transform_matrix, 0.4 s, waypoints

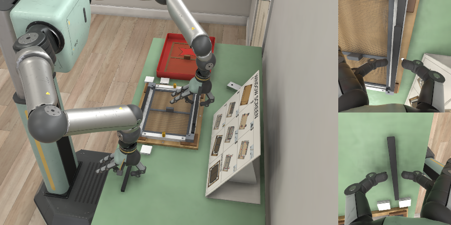R 372 -353 858, -11 0 -99, -99 0 11, 26, tips 0 -23 129, 23 103 129, 0 21 130, -23 103 129. L 586 20 897, -11 0 -99, 99 2 -11, 26, tips 0 23 129, 23 -103 129, 0 -21 130, -23 -103 129. Base. Camera 670 -1199 2025, -12 71 -69, 99 16 0
right matrix: 0.001 -0.994 -0.108 0.372 -1.000 -0.001 -0.001 -0.353 0.001 0.108 -0.994 0.858; gripper: 0.026; thumb: 0.000 -0.023 0.129; index: 0.023 0.103 0.129; middle: 0.000 0.021 0.130; ring: -0.023 0.103 0.129
left matrix: -0.018 0.994 -0.110 0.586 1.000 0.019 0.002 0.020 0.004 -0.110 -0.994 0.897; gripper: 0.026; thumb: 0.000 0.023 0.129; index: 0.023 -0.103 0.129; middle: 0.000 -0.021 0.130; ring: -0.023 -0.103 0.129
base: 0.000 0.000 0.000

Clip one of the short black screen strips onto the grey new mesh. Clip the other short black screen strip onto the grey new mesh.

right matrix: 0.003 -0.994 -0.108 0.372 -1.000 -0.003 0.000 -0.356 -0.001 0.108 -0.994 0.850; gripper: 0.014; thumb: 0.000 -0.018 0.129; index: 0.023 0.102 0.129; middle: 0.000 0.013 0.130
left matrix: -0.017 0.994 -0.108 0.585 1.000 0.018 0.001 0.021 0.003 -0.107 -0.994 0.889; gripper: 0.015; thumb: 0.000 0.018 0.129; index: 0.023 -0.104 0.129; middle: 0.000 -0.015 0.130
